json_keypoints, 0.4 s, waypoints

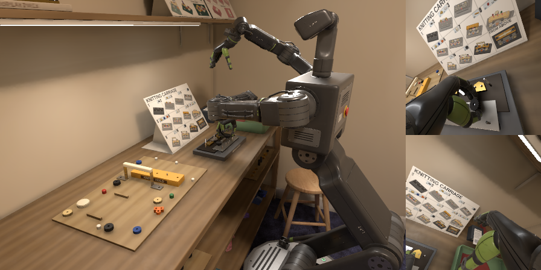R 563 -179 385, 0 0 -100, 100 0 0, 96, tips 15 -12 123, 21 106 124, 4 106 125, -13 107 122, -28 104 102. L 463 -91 54, -1 -1 -100, -85 -53 1, 30, tips 15 -24 124, 23 -69 125, 6 -69 125, -9 -39 64, -21 -39 59. Base. Camera -220 1031 574, 56 -74 -37, -80 -59 -1
{"right": {"points": [562.8, -178.9, 504.6, 504.5, -178.8, 384.7, 620.5, -178.8, 384.5], "thumb": [15.0, -12.0, 123.1], "index": [21.1, 105.6, 124.2], "middle": [4.0, 106.3, 125.3], "ring": [-12.5, 106.7, 121.6], "little": [-28.1, 104.4, 102.2]}, "left": {"points": [463.5, -90.4, 174.2, 441.8, -104.6, 54.4, 483.8, -78.1, 53.9], "thumb": [15.2, -24.5, 124.2], "index": [23.3, -68.8, 124.9], "middle": [6.2, -69.4, 125.0], "ring": [-9.3, -39.4, 64.3], "little": [-21.2, -38.9, 58.5]}, "base": [0.0, 0.0, 0.000]}

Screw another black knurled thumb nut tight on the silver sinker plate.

{"right": {"points": [562.7, -178.3, 504.8, 504.5, -178.2, 384.9, 620.5, -178.3, 384.7], "thumb": [14.9, -12.0, 123.1]}, "left": {"points": [461.5, -90.8, 173.6, 444.0, -108.7, 53.7, 478.0, -72.6, 53.6], "thumb": [15.0, -24.3, 124.3], "index": [23.3, -68.2, 124.8], "middle": [6.2, -68.7, 124.9], "ring": [-10.3, -39.9, 65.3], "little": [-20.9, -38.9, 58.8]}}
